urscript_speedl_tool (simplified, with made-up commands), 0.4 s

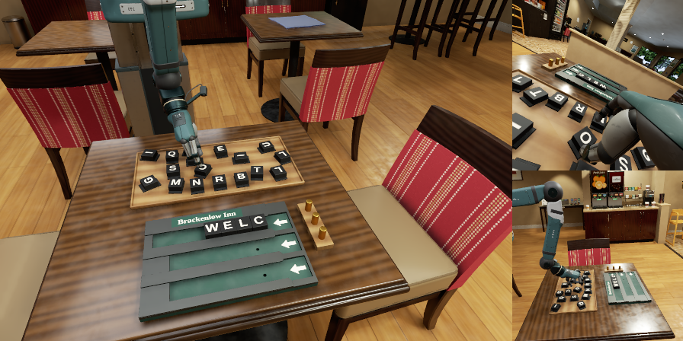R -156 515 705, 29 95 -6, 12 -10 -99, 32, tips 15 14 124, 15 79 125, 6 44 74. Camera 1328, 1 62 78, 100 -1 0

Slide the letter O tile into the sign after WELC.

speedl(in_tool([-0.007, -0.001, 0.000, -0.03, 0.43, 0.59]), a=5)
rq_move(171)
set_thumb([0.000, 0.000, 0.000])
set_index([0.000, 0.000, 0.000])
set_middle([0.000, 0.000, 0.000])
